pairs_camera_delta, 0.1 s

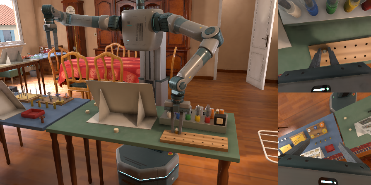R -628 -329 1657, 2 95 30, 64 21 -74, 128. L 202 204 1223, 2 96 29, 94 7 -32, 29. Base. Camera 1394, -2 -96 -29

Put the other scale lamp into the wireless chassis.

R: position x=+0 y=+0 z=+0 rotation rx=+0.0 ry=+0.0 rz=-0.1 | L: position x=+0 y=+0 z=+0 grip=-29 | base forward=+0 left=+0 turn_left=+0.0
